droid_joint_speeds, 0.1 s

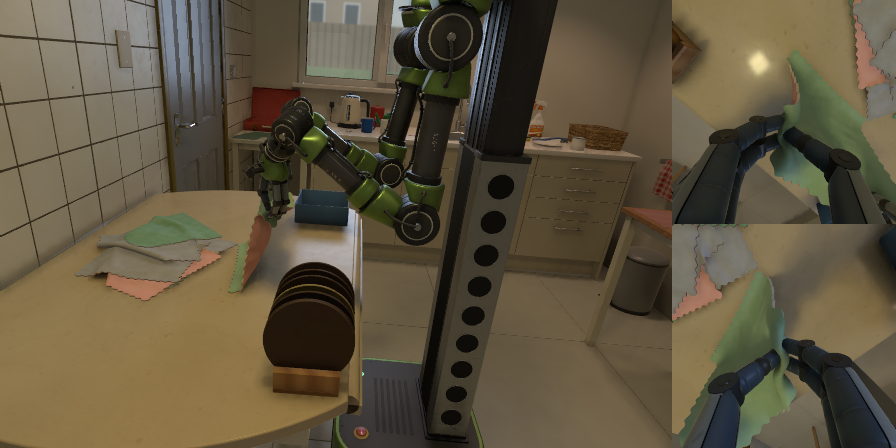R joints -19 4 123 20 -91 155, 465 -45 980, 0 1 -100, -63 -78 -1, 0, tips 0 -9 146, 12 5 147, -12 5 147. L joints -3 -4 133 26 -94 149, 440 151 984, 3 -3 -100, 72 -70 4, 0, tips 0 7 143, 12 -8 145, -12 -8 145. Torso joints 656. Base. Camera 241 1119 1342, 3 -93 -36, -100 -6 6

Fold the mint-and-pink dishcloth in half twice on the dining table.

[0.10, -0.03, 0.40, -0.01, -0.34, 0.14, 1.00, 0.000, 0.000, 0.000, 0.000, 0.000, 0.000, 0.000, 0.000, 0.000, -0.22, 0.15, 0.19, -0.11, -0.28, 0.29, 1.00, 0.000, 0.000, 0.000, 0.000, 0.000, 0.000, 0.000, 0.000, 0.000, 0.000, 0.000, 0.000, 0.00]
